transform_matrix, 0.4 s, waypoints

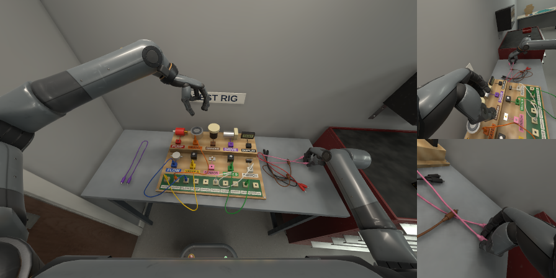R 518 -522 17, 0 0 -100, 100 -4 0, 7, tips 17 34 124, 25 58 125, 6 57 125, -13 41 60. L 550 38 332, -28 -20 -94, -58 81 0, 37, tips 17 -20 123, 26 -73 124, 6 -73 125, -13 -40 66. Base. Head 0 49. Camera 128 0 645, 66 0 -75, 0 -100 0
right matrix: 0.038 0.999 -0.003 0.518 0.999 -0.038 0.001 -0.522 0.001 -0.003 -1.000 0.017; gripper: 0.007; thumb: 0.017 0.034 0.124; index: 0.025 0.058 0.125; middle: 0.006 0.057 0.125; ring: -0.013 0.041 0.060
left matrix: -0.764 -0.583 -0.277 0.550 -0.549 0.812 -0.197 0.038 0.340 0.002 -0.941 0.332; gripper: 0.037; thumb: 0.017 -0.020 0.123; index: 0.026 -0.073 0.124; middle: 0.006 -0.073 0.125; ring: -0.013 -0.040 0.066
base: 0.000 0.000 0.000
head: 0.000 0.849

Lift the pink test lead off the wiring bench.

right matrix: 0.035 0.999 -0.003 0.519 0.999 -0.035 0.001 -0.521 0.001 -0.003 -1.000 0.018; gripper: 0.000; thumb: 0.018 0.050 0.119; index: 0.024 0.051 0.123; middle: 0.006 0.049 0.121; ring: -0.013 0.042 0.057
left matrix: -0.763 -0.583 -0.277 0.550 -0.549 0.812 -0.197 0.037 0.340 0.002 -0.940 0.332; gripper: 0.036; index: 0.025 -0.073 0.124
head: -0.005 0.845
